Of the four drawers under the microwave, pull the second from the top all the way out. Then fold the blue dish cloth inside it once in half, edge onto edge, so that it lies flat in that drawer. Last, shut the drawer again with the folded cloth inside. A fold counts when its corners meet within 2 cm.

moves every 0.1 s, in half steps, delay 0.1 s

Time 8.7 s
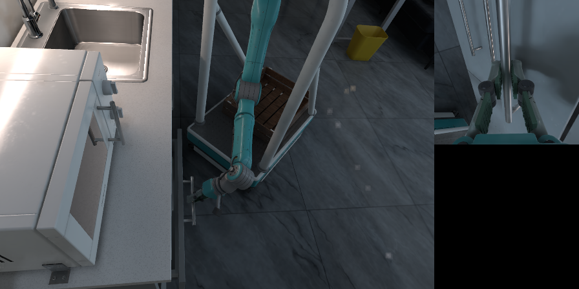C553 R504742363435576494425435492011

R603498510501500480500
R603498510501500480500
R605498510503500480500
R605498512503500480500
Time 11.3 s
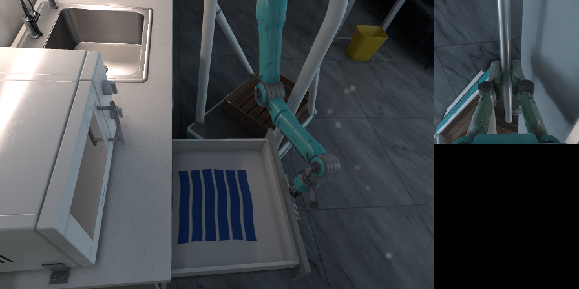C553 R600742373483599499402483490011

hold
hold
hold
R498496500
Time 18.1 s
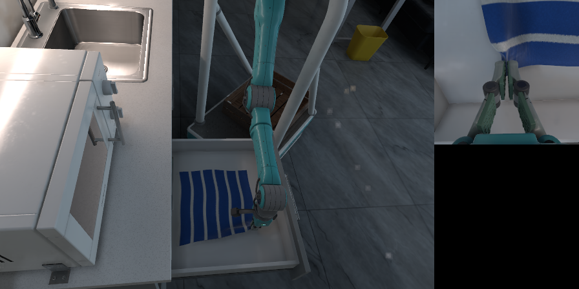C553 R559737339500600499492501600002

R498448532486500499500
R497450534482500499500
R497452536480500497500
R495454538478500498500
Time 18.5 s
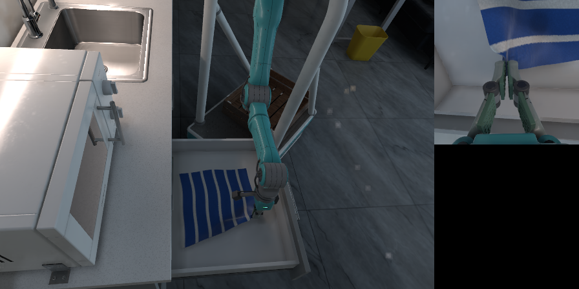C553 R558726346501599487492513599002

R495458542476500498500
R493460545476500498500
R491464545476500498500
R491466547476500498500
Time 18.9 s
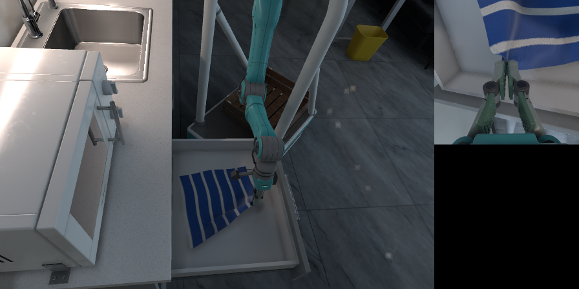C553 R557717355503595469493531595002

R488472549476500500500
R484478549476500500500
R480486552478500498500
R480494554480500497500
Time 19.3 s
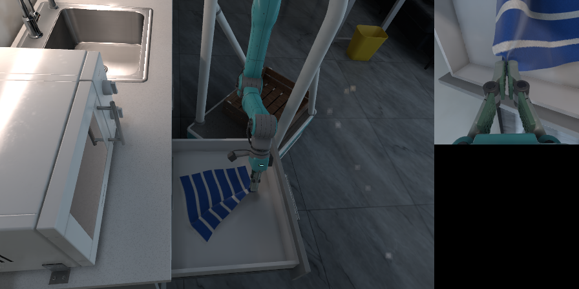C553 R554712366504588453493547588002

R482506553484500499500
R486516551490500501500
R489518545494500500500
R493516535496500498500
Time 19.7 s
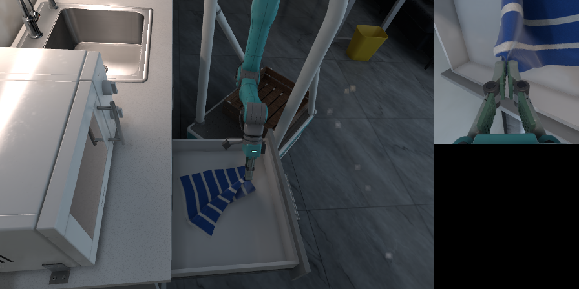C553 R550714377504583444493556582002

R497508520
hold
hold
hold
hold
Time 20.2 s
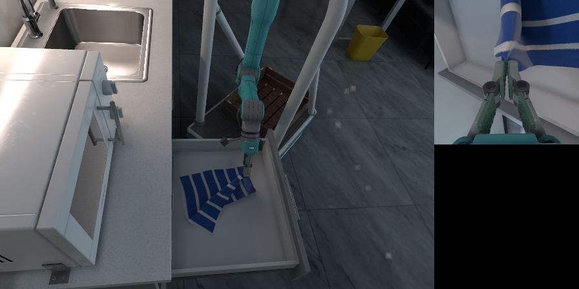C553 R550716381505582443494557582002

hold
R500500500
hold
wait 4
R507506516498496500500
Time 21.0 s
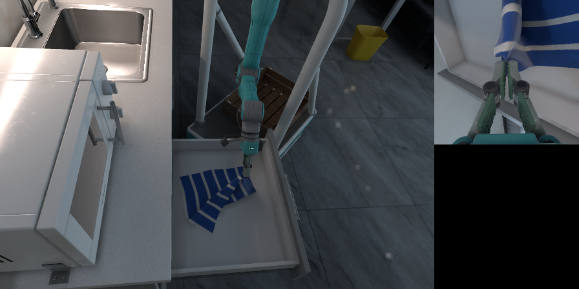C553 R550716381505582443494557582002

R512516531498490500500
R517524545500484500500
R520530551500480500500
R516536553500482500500
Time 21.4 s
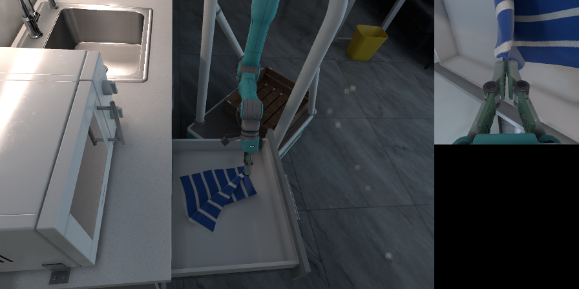C553 R552720386509582443488557581002

R512540549504486502500
R507546546506492502500
R503548542508498501500
R502544534508500503500
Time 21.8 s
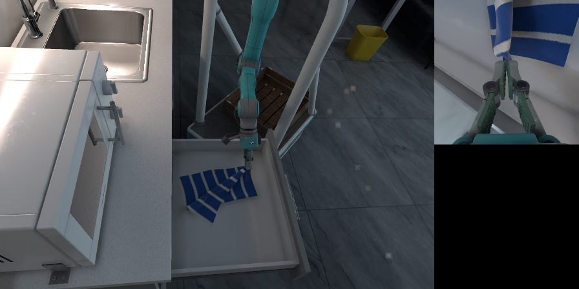C553 R555727396514583446479556580002

R502542528510500503500
R502540522512500503500
R503536518512500503500
R505532512510500503500
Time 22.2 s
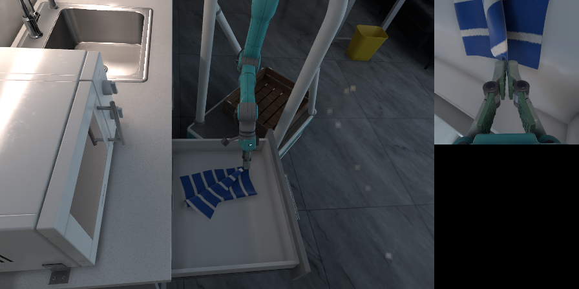C553 R555739403512587453478548585002

R503528508508500503514
R502516504
R502502502502500500500
R500496500
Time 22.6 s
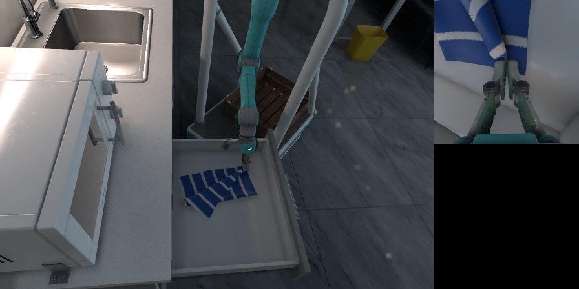C553 R556745405511590459477543587003

hold
hold
R500498502
R498498506506500502500
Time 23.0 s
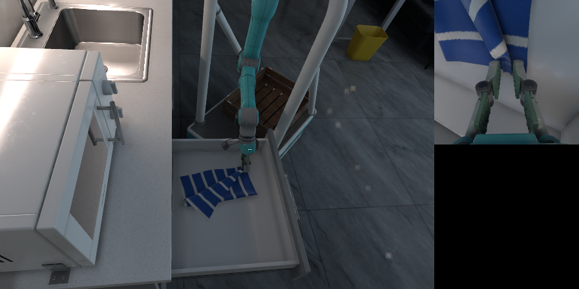C553 R556745405511591459477542588016

R499498512512500503500
R497500520521500507500
R494500527527500508500
R492496529531500508500
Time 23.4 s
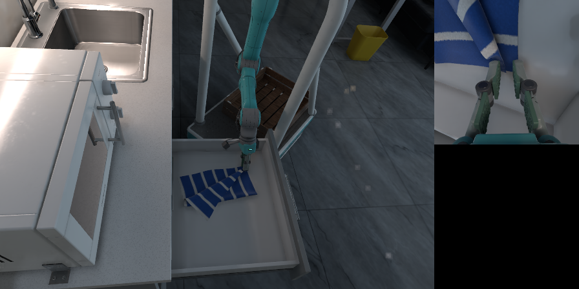C553 R555746408508595470476531592016

R492486523531500508500
R490464495527500508500
R483444463518500505504
R471452436512500503500
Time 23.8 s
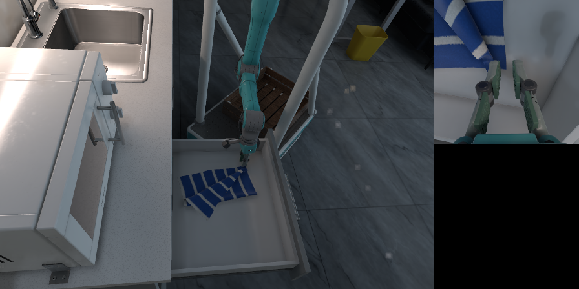C553 R552740409502599490475511596016

R460472421508500501507
R456482415506500502500
R456484415506500502510
R454484415504500502500
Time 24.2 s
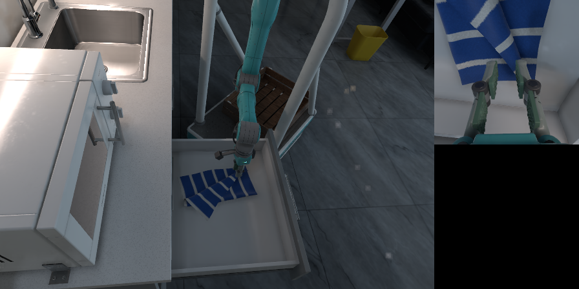C553 R544735392501600496475504597026

R454486415504500504500
R452490415
R450496417502500502500
R446504420
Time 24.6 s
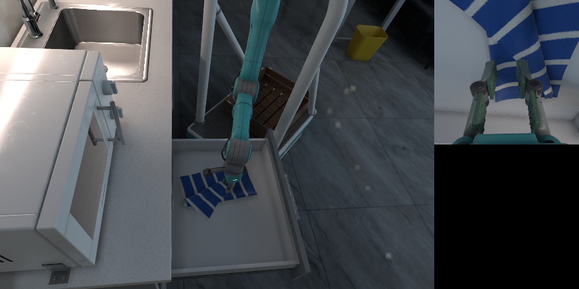C553 R533733372500600500475500597026

R444508422
R446510426
R451510431
R462508447
